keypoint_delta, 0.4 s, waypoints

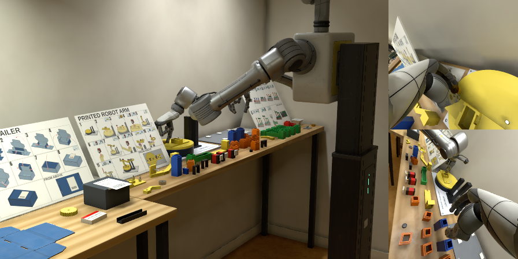R 229 412 2550, 0 100 0, -97 0 -22, 43, tips 14 21 134, 26 80 135, 7 80 135, -11 43 71. L -144 517 2326, 1 100 2, 94 -1 34, 18, tips 16 -33 134, 26 -68 135, 7 -67 134, -11 -45 61. Base. Camera 604, 0 20 98, 100 0 0

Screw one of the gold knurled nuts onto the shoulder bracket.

R500500500504500502496500500t500500500i500500500m500501500r500500500 L500499503496501511502500483t500501499i500499500m500499500r500500501 B500500500
